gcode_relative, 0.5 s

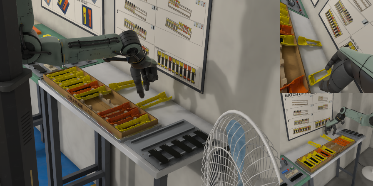R 425 -279 73, 1 -17 -99, 100 5 0, 24, tips 19 26 149, 19 86 150, 8 52 89, -13 48 79. Base. Camera -1048 -806 870, 83 31 -46, 36 -93 2

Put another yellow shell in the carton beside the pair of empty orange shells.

G91 G1 X30.5 Y-21.5 Z-0.9 A-1.2 B-0.2 C39.1 S23.3
